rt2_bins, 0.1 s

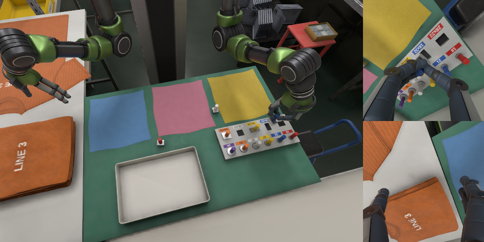R 258 -498 148, 0 0 -100, 34 94 0, 126, tips 0 -75 146, 12 74 147, -12 74 147. L 521 334 108, -6 -5 -100, 76 64 -7, 0, tips 0 8 144, 12 -2 145, -12 -14 146. Base. Camera 758 -100 707, -45 11 -89, 23 97 0

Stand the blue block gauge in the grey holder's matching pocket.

0 128 128 128 128 128 128 0 128 128 128 128 128 128 128 128 128 128 128 123 128 128 128 255 128 128 128 128 127 129 128 128 128 128 128 128
